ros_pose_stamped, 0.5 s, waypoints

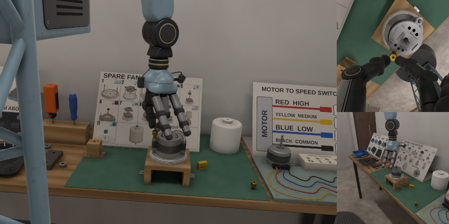R 562 -185 960, -1 0 -100, -79 -61 1, 8, tips 0 -17 175, 30 125 157, 0 14 178, -30 123 159. Base. Camera -286 -278 1285, 95 6 -32, 9 -99 6
pose: {position: {x: 0.5623, y: -0.1854, z: 0.9599}, orientation: {x: 0.898, y: -0.440, z: -0.004, w: 0.003}}
gripper: {position: 0.0080}
thumb: {thumb_x: 0.0000, thumb_y: -0.0169, thumb_z: 0.1754}
index: {index_x: 0.0303, index_y: 0.1249, index_z: 0.1568}
middle: {middle_x: 0.0000, middle_y: 0.0144, middle_z: 0.1780}
ring: {ring_x: -0.0303, ring_y: 0.1226, ring_z: 0.1589}
base: {forward: 0.0000, left: 0.0000, turn_left: 0.000}

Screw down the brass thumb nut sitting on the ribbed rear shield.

pose: {position: {x: 0.5603, y: -0.1851, z: 0.9460}, orientation: {x: 0.853, y: -0.522, z: -0.004, w: 0.003}}
gripper: {position: 0.0000}
thumb: {thumb_x: 0.0000, thumb_y: -0.0136, thumb_z: 0.1748}
index: {index_x: 0.0303, index_y: 0.1229, index_z: 0.1578}
middle: {middle_x: 0.0000, middle_y: 0.0084, middle_z: 0.1762}
ring: {ring_x: -0.0303, ring_y: 0.1241, ring_z: 0.1574}
